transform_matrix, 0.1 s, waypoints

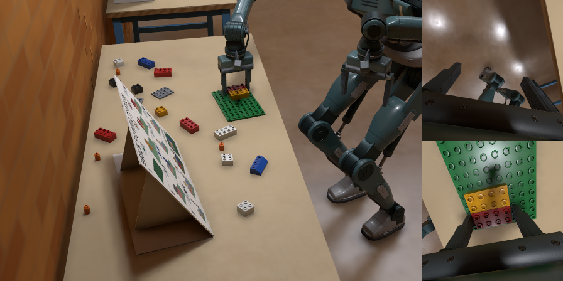R 555 -59 25, 0 -1 -100, 99 -14 0, 71. L 371 379 169, 0 1 -100, 51 -86 -1, 110. Base. Camera 1274 1438 977, -31 -76 -58, -91 41 -4
right matrix: 0.143 0.990 -0.002 0.555 0.990 -0.143 -0.008 -0.059 -0.009 -0.001 -1.000 0.025; gripper: 0.071
left matrix: 0.858 0.514 -0.002 0.371 0.514 -0.858 0.006 0.379 0.001 -0.006 -1.000 0.169; gripper: 0.110
base: 0.000 0.000 0.000

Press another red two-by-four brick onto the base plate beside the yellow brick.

right matrix: 0.131 0.991 -0.001 0.555 0.991 -0.131 -0.002 -0.059 -0.002 -0.001 -1.000 0.045; gripper: 0.072
left matrix: 0.858 0.514 -0.002 0.371 0.514 -0.858 0.006 0.378 0.001 -0.006 -1.000 0.169
